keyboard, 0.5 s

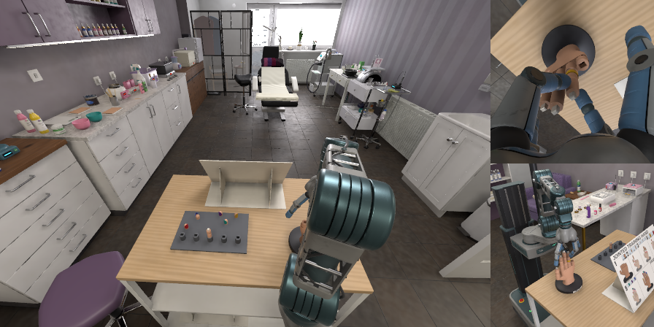R 254 543 440, 0 100 0, -11 0 99, 13, tips 0 -16 156, 98 0 156, 0 16 156, -97 0 156. Base. Camera 752, 0 59 81, 100 0 0

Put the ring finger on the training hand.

> z19 thumb 0 -13 2 index 20 0 -12 middle 0 15 4 ring -17 0 -10
